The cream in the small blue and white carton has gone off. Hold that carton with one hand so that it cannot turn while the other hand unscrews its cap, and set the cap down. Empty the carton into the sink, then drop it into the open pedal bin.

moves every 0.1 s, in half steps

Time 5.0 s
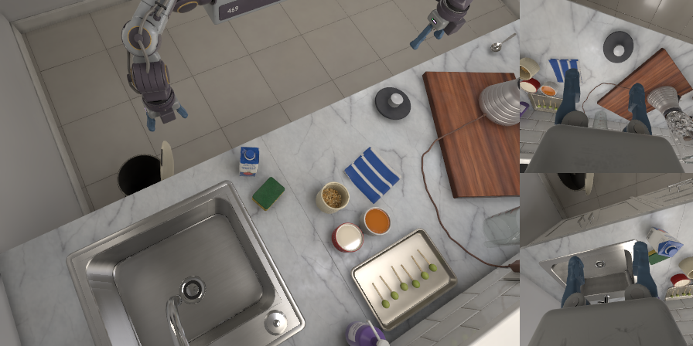C570 R459687345500600500588500548072e479604398 L631668406500600500588500548072e586605455

hold
B501497500
B503489500
B507477500
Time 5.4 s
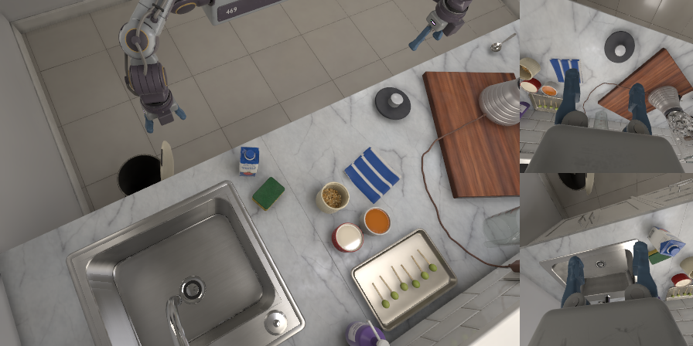C570 R457687343500600500588500548072e478604396 L629668404500600500588500548072e584605454

B511466500
B513456500
B515449500
B517443500
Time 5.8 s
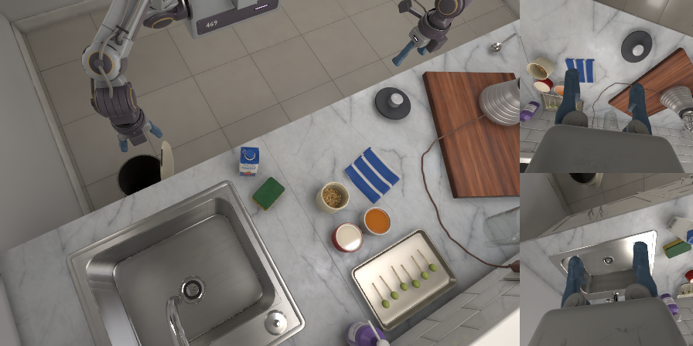C570 R442687328500600500588500548072e465604383 L614668389500600500588500548072e571605441

B519440500
B519439500
B518440500
B517442500
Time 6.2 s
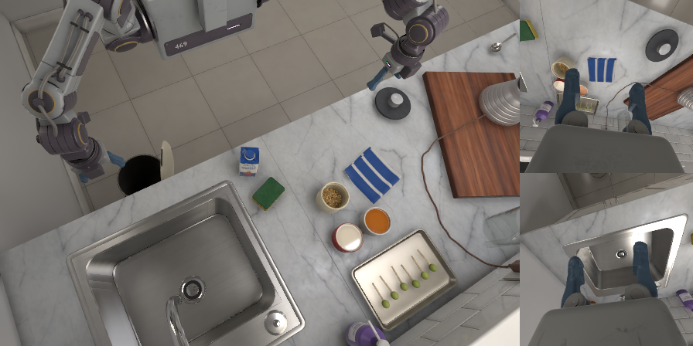C570 R423687308500600500588500548072e445604363 L594668369500600500588500548072e551605421

B516447500
B514455500
B512464500
B508473500
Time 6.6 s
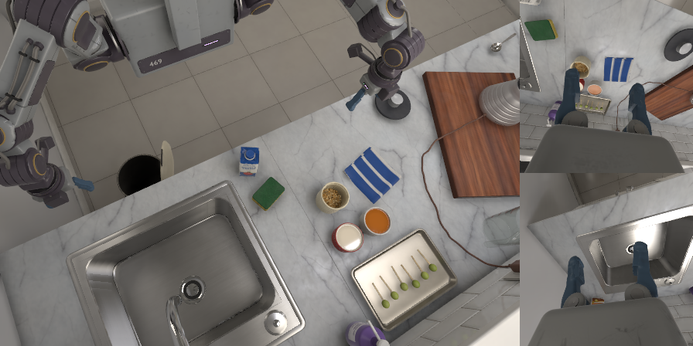C570 R409687294500600500588500548072e430604348 L580668354500600500588500548072e536605405

B505484500
hold
hold
hold
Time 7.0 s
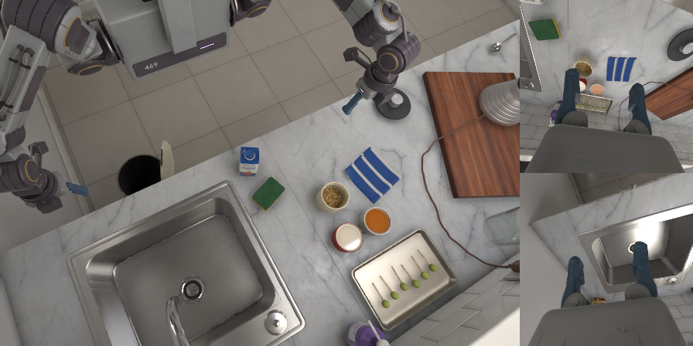C570 R407687292500600500588500548072e427604345 L579668353500600500588500548072e533605402

hold
hold
hold
R511508507505506502500 L495502498500508500476
R525516514513512506500 L488506496500518500500
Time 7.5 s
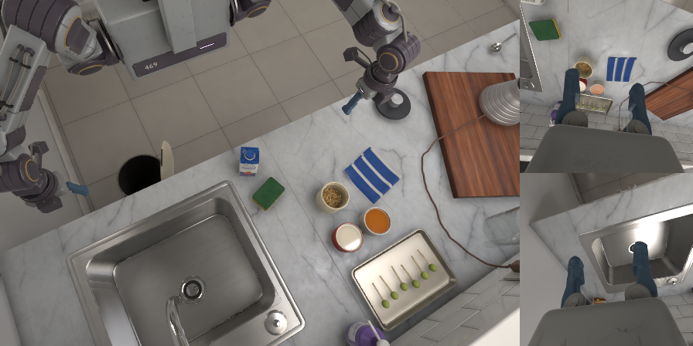C570 R407687292500600500588500547072e427605345 L579668353500600500588500548072e533605402

R547528527522520507500 L479512495500530500500
R563536536529526508500 L472516494500540500500
R573542541533530507500 L465518492500546500500
R578544543534530504500 L460520491500548500500
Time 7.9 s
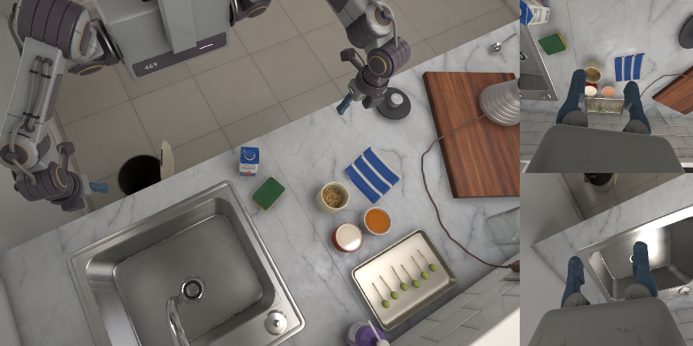C570 R417693298496599516594498534072e431607343 L574670351500600500596500527050e531604402

R579546545534532500500 L458522490500548500500
R582546548533534498500 L456522491500548500500
R582544548532536494500 L453522490500548500500
R583542545531536492500 L452524491501548502500
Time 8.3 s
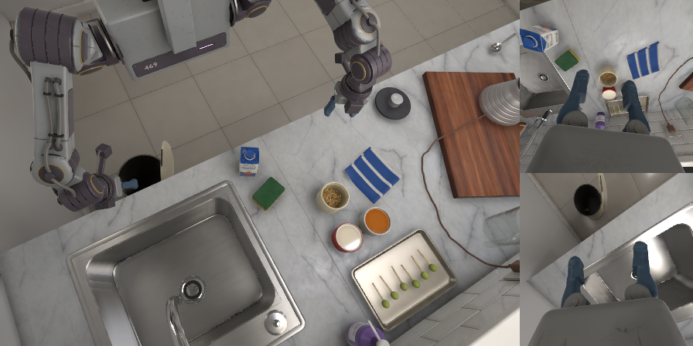C570 R431701306501593536599493513072e429610337 L566674350501600500600499498048e527603401

R581542544531536491500 L452526491501548502500
R580542542530536489500 L449526489500548500500
R580542542527538488500 L449526489500548500500
R578540541527540486500 L447526490500548500500
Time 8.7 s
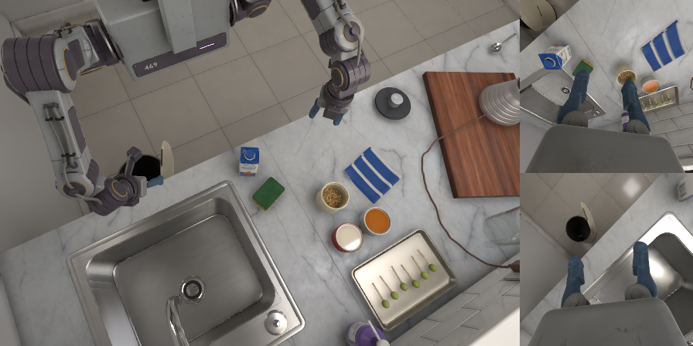C570 R445708314515585550599488490072e423616329 L558679348501600500595499469048e522603399

R575538540524540485500 L447526490499548503500
R572536537524540485500 L445526491499548503500
R571536535522540485500 L445526491501548502500
R570534533522542485500 L447526490500548500500
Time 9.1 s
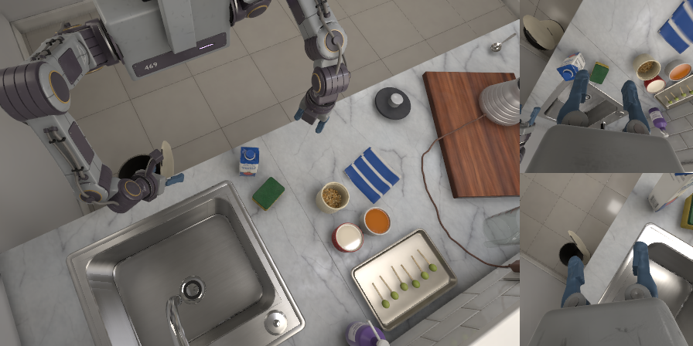C570 R457714320532576556594484469072e418623321 L549683346500600500584500446048e517603397

R568534532522542483500 L447526490500548500500
R565532531522542483500e487552471 L447526490500548500500
R563530530520542484500 L447526490500548500500
R562530528520544484500 L447526490500548500500e479504491
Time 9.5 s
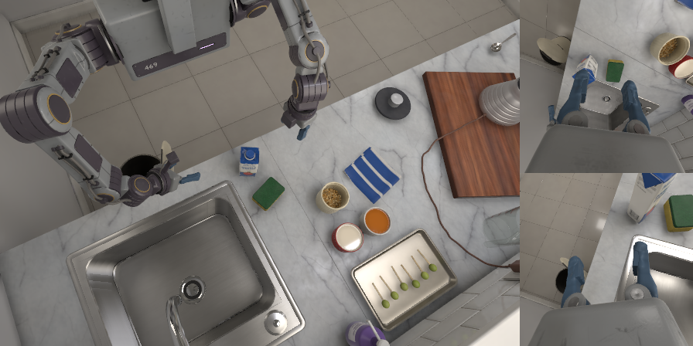C570 R470721326554564555580483442072e416632316 L539688344500600500562500421048e511604395

R559528527519544482500 L449524489498548501500e492500495
R556528524519542482500 L450524491501548502500e501500497
R553526523517542483500 L452524491500548500500e506502498
R550526520517542483500 L453522490500548500500e507504497
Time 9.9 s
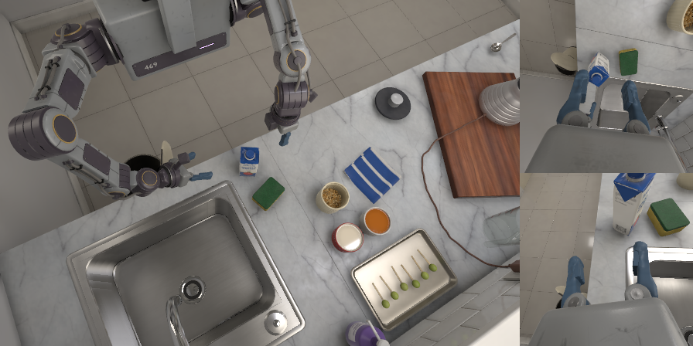C570 R480725331572552546561484422072e415643312 L530692343500600500536500407048e510604394

R548524520519542482500 L455522489500548500500e509504496
R546522519518542480500 L457522488500548500500e510504492
R544520515516542481500 L460520490500548500500e507506489
R542520514516542479500 L462518489498548501500e505506490
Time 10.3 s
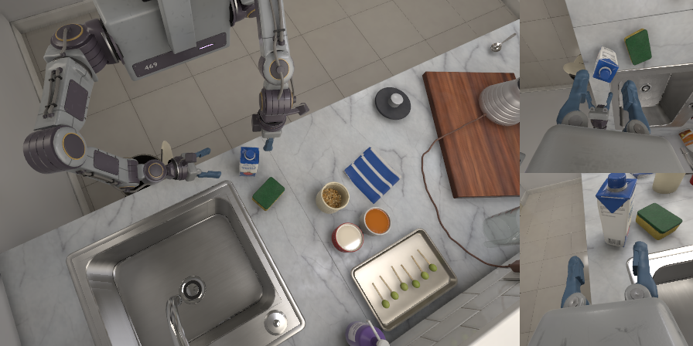C570 R489729335587538532539488409072e414656310 L522696341500600500507500400048e512605392

R539520513516542479500 L464518490498548501500e502508489
R535520513516542479500 L466516489500548500500e504510488
R531518510515542477500 L470514490500548500500e501510487
R529516508513540478500 L474514488500546500500e506510487
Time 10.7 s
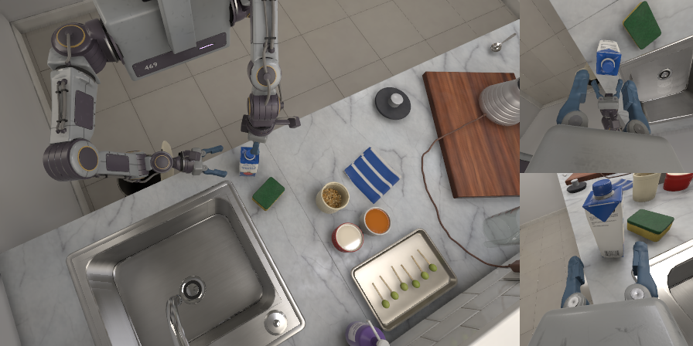C570 R496732337596525513515495401072e415672311 L516699339500600500478500402048e512607390

R524512506512536481500 L481512490500540500500
R517508504509528484500 L486508492501530502500
R509506501 L492504497501518502500
R504502500500508496500
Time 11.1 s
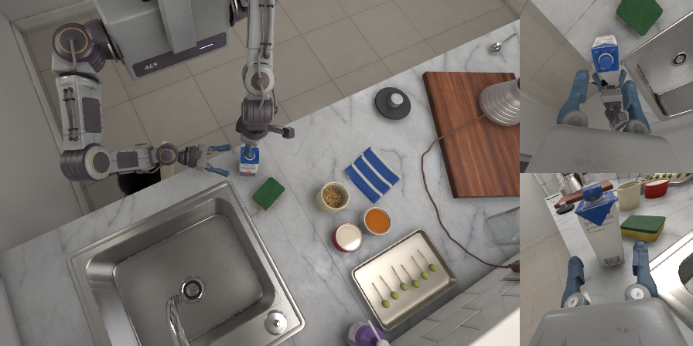C570 R499734338599515498498500400072e416684314 L514701337500600501460501408048e512608389

hold
R500500500
hold
R502502499 L500502500
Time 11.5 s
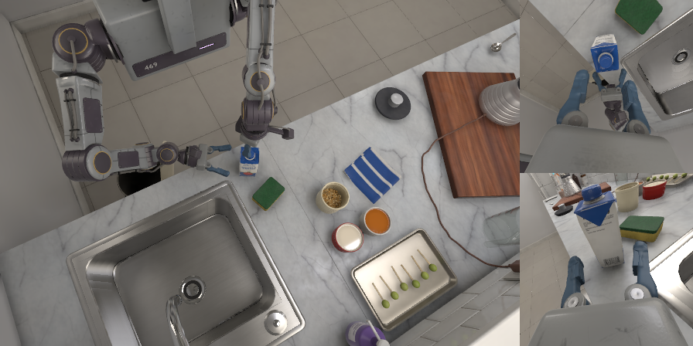C570 R499734338599514496496500400072e416685314 L513701337500600500458500409048e512608389

R515504501 L500510500
R532506501 L500522500
R549506501500498500500 L501536502499500498500e509514484
R558508500 L501548502e517520477
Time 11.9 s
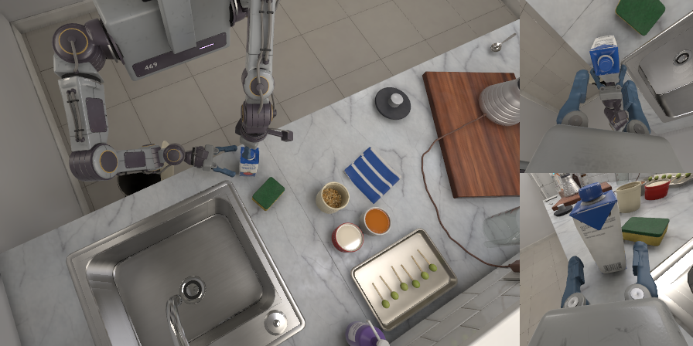C570 R505735338599514496496500400072e419686315 L514705337500600500458500409048e512609387

R557508498 L499556503
R551508498 L499556503498500501500
R540506498500500500500 L501548502
R530504499 L500538500
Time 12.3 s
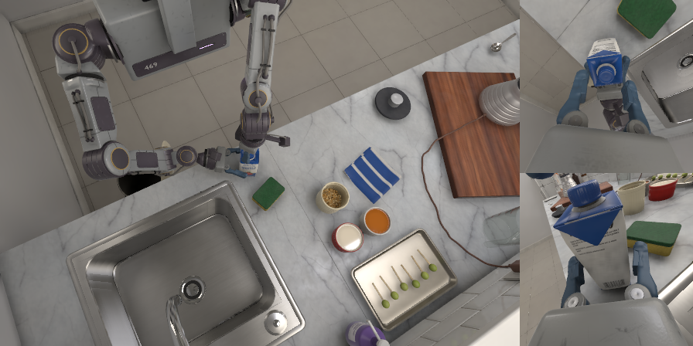C570 R513736338599514497497500400072e425687317 L514714338500600500458500409048e515614382

L500522500
hold
L500502500
R500500500500500500460
R500500500500500500460
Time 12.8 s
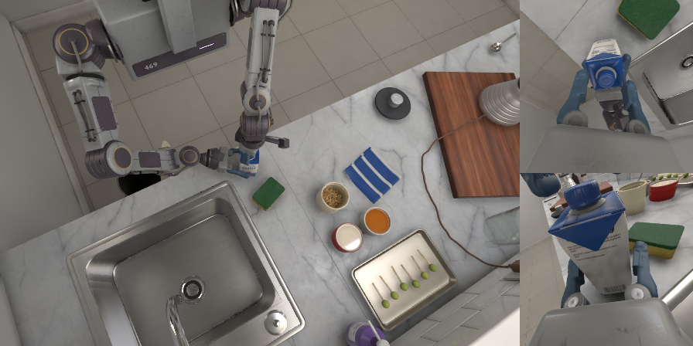C570 R515736338599514497497500400072e427688318 L513716338500600500458500409048e515615381

R500500500500500500460
hold
R500500500500500500460
R500500500500500500460
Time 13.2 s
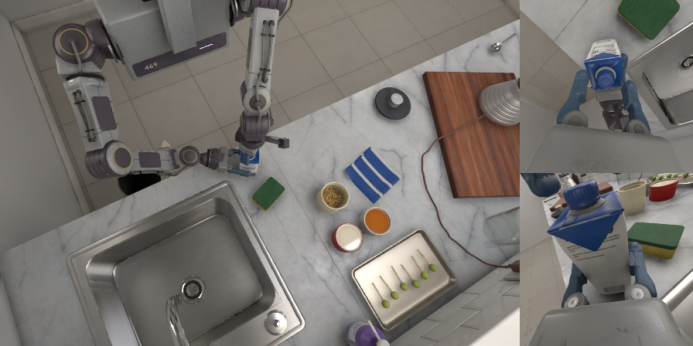C570 R515736338599514497497500400059e427688318 L513716338500600500458500409048e515615381

R500500500500500500490
R500500500500500500490
R500500500500500500490
hold
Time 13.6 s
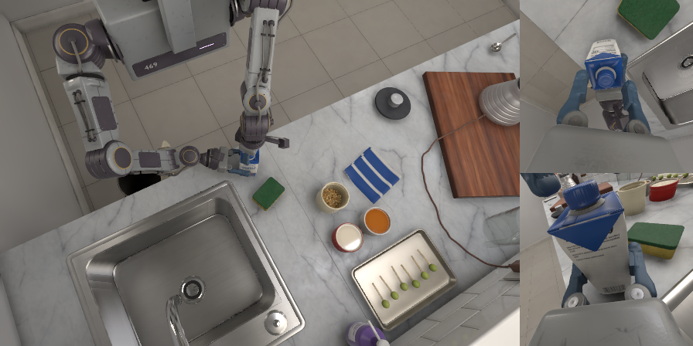C570 R515736338599514497497500400058e427688318 L514716338500600500458500409048e515615381

hold
hold
hold
L500508500
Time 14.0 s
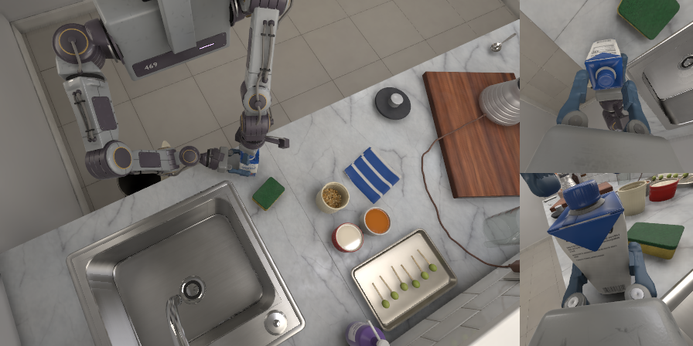C570 R515736338599514497497500400058e427688318 L514716338500600500458500409048e515615381

L498514501502500499460e510510492
L499514503502500499460
L498508501500500500460
L500502500500500500460
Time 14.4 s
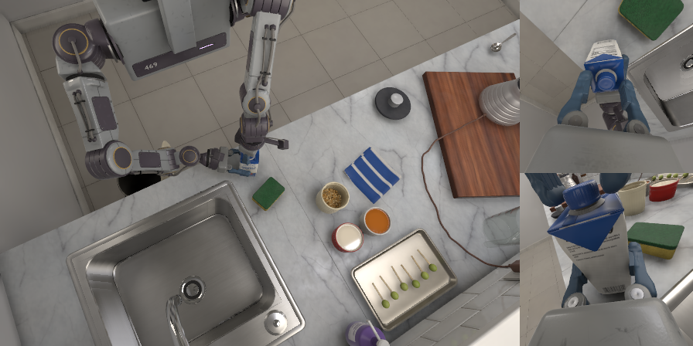C570 R515736338599514497497500400058e427688318 L513718338500600500458500409035e516617380

L500500500500500500465
hold
hold
hold
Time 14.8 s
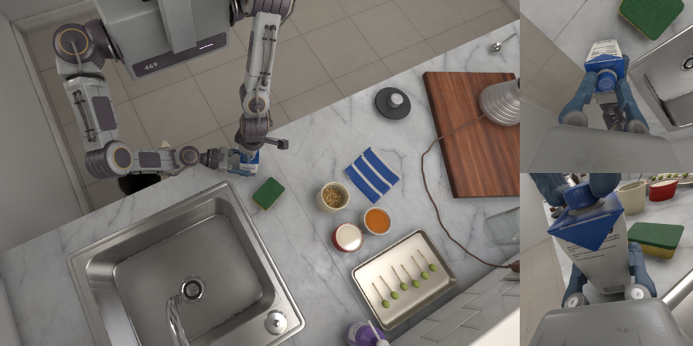C570 R515736338599514497497500400058e427688318 L513718338500600500458500409026e516617380

L500500500500496500500
L500498500500472500500
L500498500500442500500
L502498499500408500500
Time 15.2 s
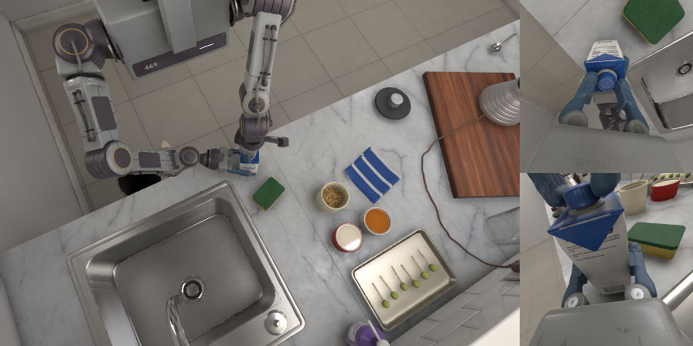C570 R515736338599514498498500400058e427687317 L513718338500600500471500404025e517617380

L502498499500382500500
L500498500500368500500
L500498500500364500500
L500498500500364500500
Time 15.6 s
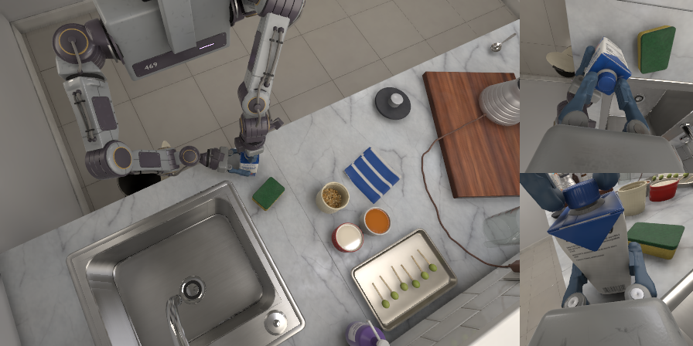C570 R515736338599514497497500400058e427688318 L513718338500600500543500410025e522618380

L500498500500364500500e538514499
L500498500500364500500
L500498500500364500500
L500498500500364500500
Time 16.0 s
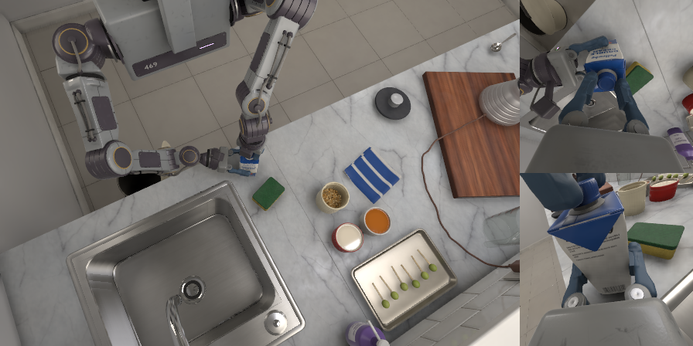C570 R515736338599513497497500400058e427688318 L513718338500600500592500460025e528620379

L500498500500364500500
L500498500500366500500
L500498500500366500500
L500498500500364500500
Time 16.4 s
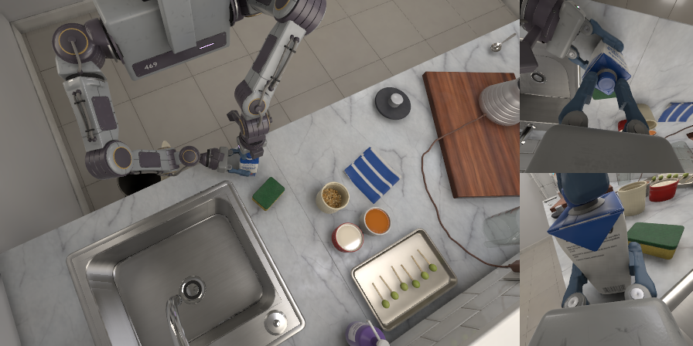C570 R515736338599513497497500400058e427688318 L513718338500600500587500549025e533623379

L500498500500364500500
L500498500500364500500
L500498500500364500500
L500498500499364498500e525526499
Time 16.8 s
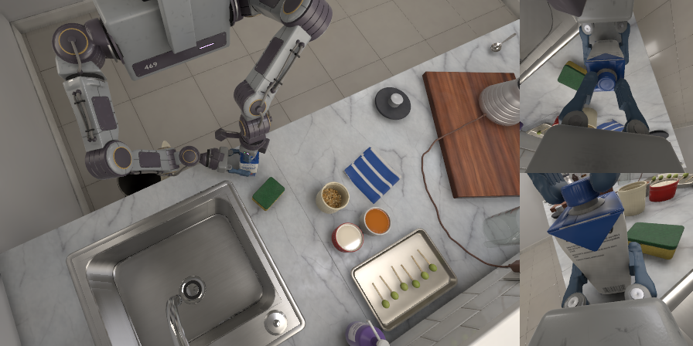C570 R515736338599513497497500400058e427688318 L513718338500600500534500594025e537627379

L500498500499364498500
L500498500500364500500
L500498500500364500500
L500498500500364500500
